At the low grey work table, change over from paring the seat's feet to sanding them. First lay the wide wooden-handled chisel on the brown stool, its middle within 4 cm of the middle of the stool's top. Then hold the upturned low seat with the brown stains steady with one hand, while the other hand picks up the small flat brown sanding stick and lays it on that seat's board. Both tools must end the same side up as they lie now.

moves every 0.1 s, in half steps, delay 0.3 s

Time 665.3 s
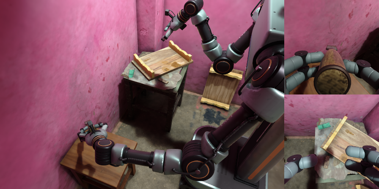C547 R530648496452581533540486591040t500471629i512528631m488527631e602662451 L439694378456547576587500549022t500522629i512481631m488482630e542653319

hold
R502500503 L502494503
hold
L503494500
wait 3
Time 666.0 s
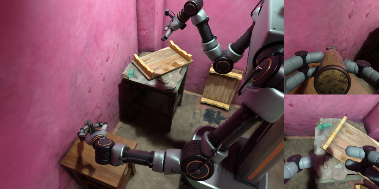C547 R530648496452581534540486591040t500471629i512528631m488527631e603662452 L439694379456547576587500549022t500522629i512481631m488482630e542653319

R503506500e497508500 L503504500e497508502
R503518500e497520500 L503516500e497520502
R503534500e500534500 L501532502e497534502
R501544502e503542500 L501542502e497540505
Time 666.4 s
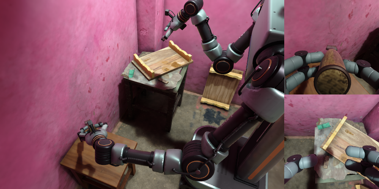C547 R530648496452581533540486591040t500471629i512528631m488527631e603662452 L439694379456547576587500549022t500522629i512481631m488482630e542653319

R503552500e506546498 L503548500t500488496e497542505
R503546500e503544498 L503542500e498542504
R503540500e500542500 L503538500e497542502
R503536500e497540500 L502536499e497540502
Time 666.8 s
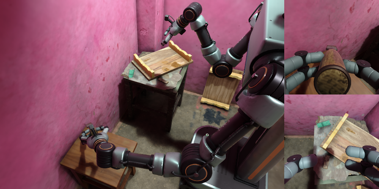C547 R530657497452581534540486591040t500471629i512528631m488527631e603668452 L439702379457548576587500549022t500522629i512481631m488482630e542660319

R503538500e498540501 L502536499e497540502
R502540499e500540500 L501536502e497540502
R501538502e498540501 L501534502e497540502
R503540500e498542501 L503538500e498540501
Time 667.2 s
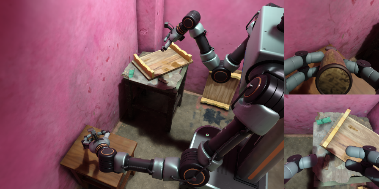C547 R531666496452581534540486591040t500471629i512528631m488527631e604677451 L440712379456547577587500549023t500522630i512482631m488483630e542668320

R503538500e498540501 L502536499e498540501
R502536499e497540500 L502534499e498540501
R501526502e490536503 L500524500e498538497
R503512500e491522505 L503510500e500526497
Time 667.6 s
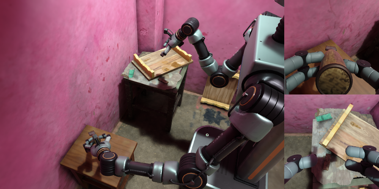C547 R531675496452581534540486591040t500471629i512528631m488527631e604686451 L440720379456547577587500549023t500522630i512482631m488483630e542677320

R503502500
hold
hold
hold
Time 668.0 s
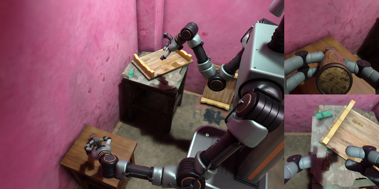C547 R531680496452581533540486591040t500471629i512528631m488527631e602693452 L439725379456547576587500549023t500522630i512482631m488483630e542685319

L503518498
L505536493501502502500
L509546488
L510546484
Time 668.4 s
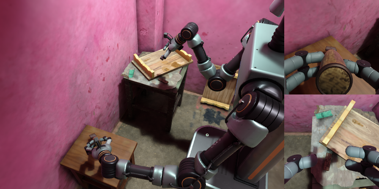C547 R531680496452581533540486591040t500471629i512528631m488527631e603693452 L440725379456547576587500549023t500522630i512482631m488483630e542685319

L514548479
L514548476
L516548478502500499500
L515548480
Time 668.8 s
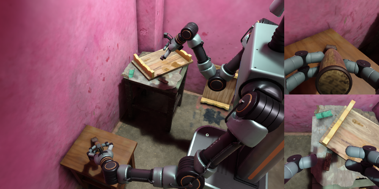C547 R531680496452581533540486591040t500471629i512528631m488527631e603693452 L441736376457547577587500549023t500522630i512482631m488483630e542685320

L512546483t500487494i500512493m500512493
L509542485
L507538489
L507532492t500485493i500513494
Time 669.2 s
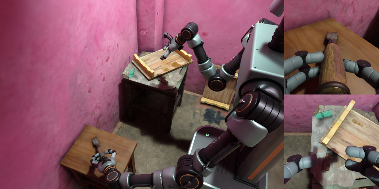C547 R531680496452581533540486591040t500471629i512528631m488527631e603693452 L444746371457546578587500549023t500523631i512482630m488484630e541684322

L505518493
L503504498
Lt500486494i500512495m500510493
hold
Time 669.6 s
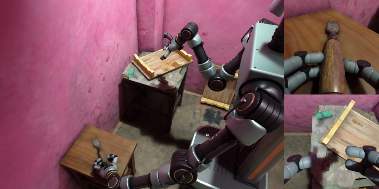C547 R531680496452581533540486591040t500471629i512528631m488527631e603693452 L445754369457546578587500549022t500523631i512481629m488485630e536682326

hold
hold
L500498500
hold
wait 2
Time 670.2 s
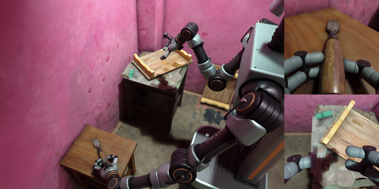C547 R531680496452581533540486591040t500471629i512528631m488527631e603693452 L445754369457546578587500549022t500523631i512481630m488485630e535681326

Lt500493497i500506498m500506497
R501498502 L502494499t500500499i500501500m500501500
R501496502 L502474499t500502500i500499500m500499500
L500450503t500503500i500497500m500497500
L503430520503502500500t500503500i500495500m500496499
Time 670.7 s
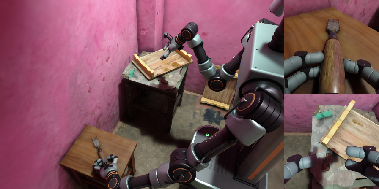C547 R531680496452581533540486591040t500471629i512528631m488527631e603693452 L445754369457546578587500549023t500523631i512481630m488484630e535681326

L505424542506506498500t500507499i500491500m500489499
L510442574510510497500t500511500i500491500m500485499
L513468597513514497500t500506500m500489500
L517478609516518498500t500502500i500496501
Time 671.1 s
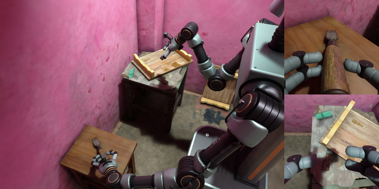C547 R531679496452581534540486591040t500471629i512528631m488527631e602693452 L445744372458546578588499548030t500526631i512478630m488481631e542685321

L518474610516518498500t500498499
L520470606516518498500
L522468605514518499500
L526464601513520497500
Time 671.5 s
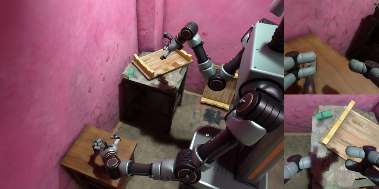C547 R530679497452581533540486591040t500471629i512528631m488527631e602693452 L448737392468538587592492538047t500533631i512470630m488469630e541686328

L528462600513520497500
L531458598513520500500
L535454597513520500500
L537452593513520500500
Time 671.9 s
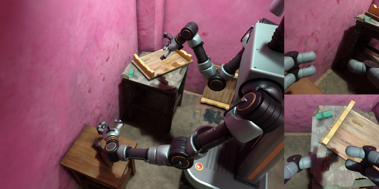C547 R531679497452581533540486591040t500471629i512528631m488527631e602693452 L453730415481529594596487524046t500532630i512470631m488469630e537684340

L538452590513520500500
L541450588510520500500
L546446588511522501500
L550442586511522501500
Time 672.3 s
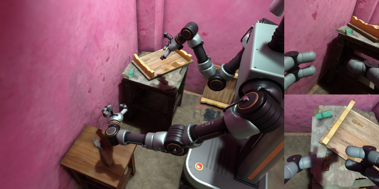C547 R531679497452581533540486591040t500471629i512528631m488527631e602693452 L461720435495520598599486508046t500532630i512470631m488469630e534680352

L551442582511522501500
L555442576510522503500
L559440576511522504500
L562438573511524504500
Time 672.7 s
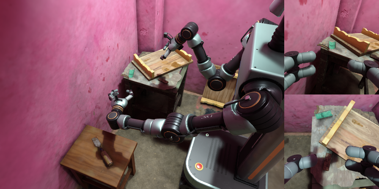C547 R531679497452581533540486591040t500471629i512528631m488527631e602693452 L471709454511512599599486491046t500532630i512470631m488469630e532675363

L563440570510524503500
L565438563510524503500
L571436561510524503500
L573438557509524505500
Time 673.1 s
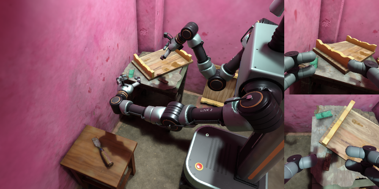C547 R531679497452581533540486591040t500471629i512528631m488527631e602693452 L483697470527505596596490474046t500532630i512470631m488469630e532669373

L577436556509526505500
L574442546508524504500
L568448538508522504500
L555458528505516503500
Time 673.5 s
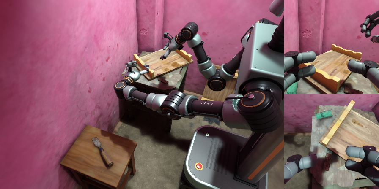C547 R531679497452581533540486591040t500471629i512528631m488527631e602693452 L498684484544499590590495456046t500532630i512470631m488469630e533662383

L539468518504512502500
L522484506
L507492499501502502500
hold
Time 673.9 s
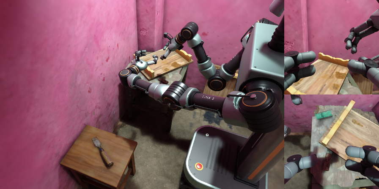C547 R531679497452581533540486591040t500471629i512528631m488527631e602693452 L512674492556497583583499444046t500532630i512470631m488469630e535656390

hold
hold
hold
L503498495
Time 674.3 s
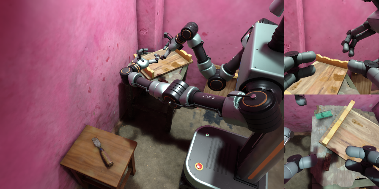C547 R531679497452581533540486591040t500471629i512528631m488527631e602693452 L513673492558496582582500442046t500532630i512470631m488469630e535655391

R500498497
hold
hold
hold
hold
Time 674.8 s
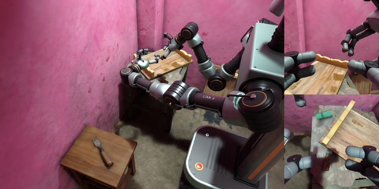C547 R531679497452581533540486591040t500471629i512528631m488527631e602693452 L513673492558496582582500442046t500532630i512470631m488469630e536656391

R502504499e497506500 L502502496e500506500
R502514499e497518500 L502514496e500516500
R502526499e497530500 L503528498e497528500
R502538499e500538500 L502536499e496532501
R502546499e504544499 L502544499e491530502
R502550499e506546498 L503550498e491528502
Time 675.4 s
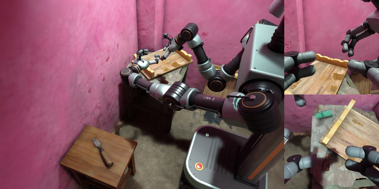C547 R531681497452581533540486591040t500471629i512528631m488527631e602695452 L513675492558496582582500442046t500532630i512470631m488469630e536658391

R500544500e502542499 L502544496e493532501
R502540499e500540500 L502538496e497536500
R502536499e497538500 L502534499e498538501
R502538499e497540500 L503536498e498540501
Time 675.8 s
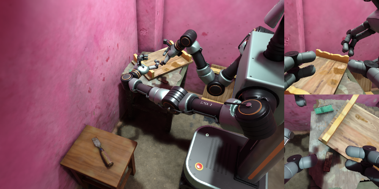C547 R531691497452581533540486591040t500471629i512528631m488527631e603704451 L513685492558496582582500442046t500532630i512470631m488469630e535665391

R500540497e497542500 L503538498e497538500
R502540499e500542500 L503540498e497538500
R502540499e500542500 L500540497e497538500
R500540500e498542501 L500538497e497540500
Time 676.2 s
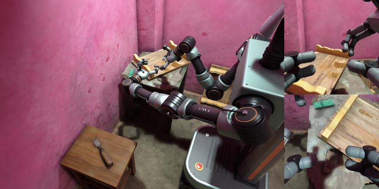C547 R531700497452581534540486591040t500471629i512528631m488527631e603713451 L513694492558496582582500442046t500532630i512470631m488469630e535674391

R500538500e496540501 L502536499e500542500
R502536499e497540500 L503536498e500542500
R502538499e499542498 L503540498e500542500
R502540499e500542500 L503540498e497538500
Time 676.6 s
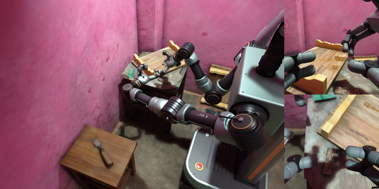C547 R531709497452581533540486591040t500471629i512528631m488527631e604722451 L513703492558496582582500442046t500532630i512470631m488469630e535682391

R500538500e498540501 L503538498e497538500
R502534499e496538501 L503532498e502546499
R502522499e490532503 L500520497e507550499
R502510499e491518502 Le504530499
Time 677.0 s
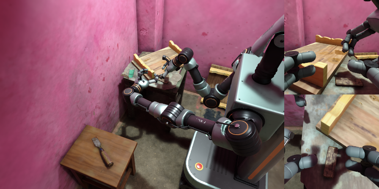C547 R531718497452581534540486591040t500471629i512528631m488527631e603730451 L513712492558496582582500442046t500532630i512470631m488469630e535691391

L503498498
hold
L503500498
hold
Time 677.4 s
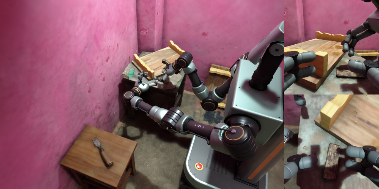C547 R531723497452581533540486591040t500471629i512528631m488527631e602737452 L513717492558496582582500442046t500532630i512470631m488469630e536701391

Lm500500501
Lt500493504i500503503m500503505
Lt500474511i500508514m500504515
Lt500455511i500516522m500516522
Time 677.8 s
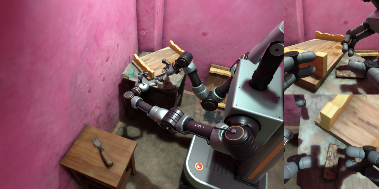C547 R531723497452581533540486591040t500471629i512528631m488527631e602737452 L513717492558496582582500442046t500532630i512470631m488469630e536701391

Lt500443501i500519520m500519519
Lt500450490m500519511
Li500511503m500513503
Lt500476485i500508500m500509500
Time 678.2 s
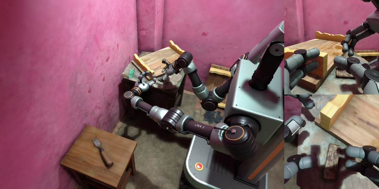C547 R531723497452581533540486591040t500471629i512528631m488527631e602737452 L513717492558496582582500442012t500503643i512475649m488473649e536700391

Lt500481487i500509499m500508499
L502498499t500483488i500509499m500508499
L497506502497498502500t500487489i500510500m500509500
L492516506492496503500m500509500
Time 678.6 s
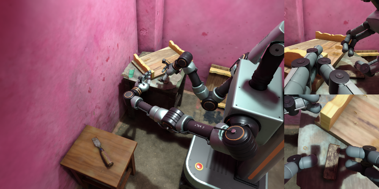C547 R531723497452581533540486591040t500471629i512528631m488527631e602737452 L513717492558496582582500442000t500478643i512476657m488476657e536700391

L494522505489496506500i500510499
L498524501489498509500t500484486i500509499
R500514500 L502524499489500509500m500512499
R502534503 L502520496491500507500t500484486i500507500m500512499
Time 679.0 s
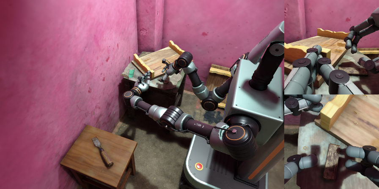C547 R531723497452581533540486591040t500471629i512528631m488527631e602737452 L512720493556500583583500444000t500478643i512475658m488474658e534698391

R502544503 L502520496489500506500t500484485
R501544502 L502518496489500506500t500482484i500507500
R502534499 L500510497494500505500t500483484i500508499
R502526499 Lt500485486i500510499
